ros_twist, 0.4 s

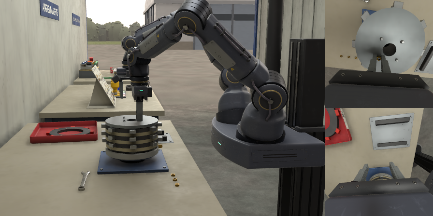R 490 -298 1041, 0 0 -100, -100 0 0, 62. L 461 -21 1001, 0 0 -100, 5 -100 0, 12. Base. Camera 516 1374 1289, -10 -98 -18, -100 10 0

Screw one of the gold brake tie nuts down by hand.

right_twist: {linear: {x: 0.000, y: 0.000, z: 0.000}, angular: {x: 0.00, y: 0.00, z: 0.00}}
right_gripper: {position: 0.062}
left_twist: {linear: {x: 0.000, y: 0.000, z: 0.000}, angular: {x: 0.00, y: 0.00, z: -0.04}}
left_gripper: {position: 0.027}
cmd_vel: {linear: {x: 0.000, y: 0.000}, angular: {z: 0.000}}
